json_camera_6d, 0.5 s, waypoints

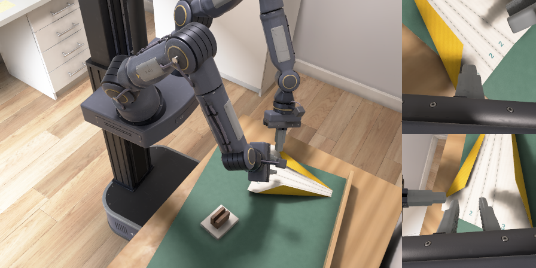R 219 95 1213, 55 15 82, -6 99 -14, 30. L 255 43 1296, -5 95 31, -96 4 -26, 0. Base. Camera 1039, 1 -68 -74
{"right": {"position": [0.219, 0.095, 1.213], "rotation": [0.835, -0.029, -0.549, -0.060, 0.988, -0.145], "gripper": 0.030}, "left": {"position": [0.255, 0.043, 1.296], "rotation": [0.260, 0.314, -0.913, -0.964, 0.035, -0.263], "gripper": 0.000}, "base": [0.000, 0.000, 0.000]}

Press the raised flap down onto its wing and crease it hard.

{"right": {"position": [0.209, 0.132, 1.179], "rotation": [0.768, 0.263, -0.584, -0.303, 0.953, 0.031], "gripper": 0.030}, "left": {"position": [0.240, 0.048, 1.313], "rotation": [0.023, 0.363, -0.932, -1.000, -0.007, -0.028], "gripper": 0.000}, "base": [0.000, 0.000, 0.000]}
